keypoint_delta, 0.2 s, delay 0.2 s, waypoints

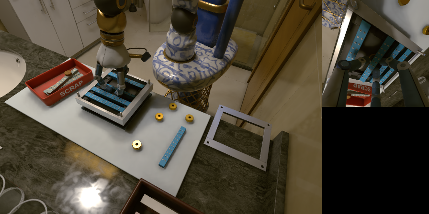R -127 405 410, -8 99 -15, -45 -17 -88, 25, tips 0 -24 147, 15 12 146, -15 11 145. Camera 481, 3 77 64, 100 -4 0

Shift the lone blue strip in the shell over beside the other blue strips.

R500486500502501504498499496t500500500i504500500m497501501
